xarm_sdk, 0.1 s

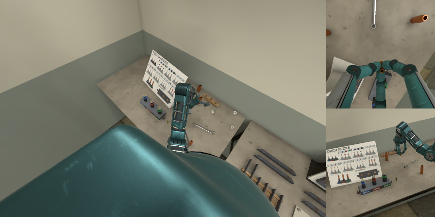R 433 243 195, 0 0 -100, -99 12 0, 5, tips 0 -8 152, 11 6 152, -11 6 152. Base. Camera 75 53 817, 34 40 -85, 76 -65 0
arm.set_servo_cartesian([433.1, 242.8, 194.8, 180.0, -0.1, -96.7])
arm.set_gripper_position(30)
arm.move_thumb(0.0, -8.0, 151.9)
arm.move_index(10.8, 6.3, 151.9)
arm.move_middle(-10.5, 6.1, 151.8)
base.move(0.0, 0.0, 0.0)

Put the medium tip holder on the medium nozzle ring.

arm.set_servo_cartesian([432.4, 244.1, 194.7, 179.9, -0.1, -96.4])
arm.set_gripper_position(0)
arm.move_thumb(0.0, -2.5, 149.0)
arm.move_index(-2.1, 1.3, 144.9)
arm.move_middle(2.5, 3.1, 145.8)
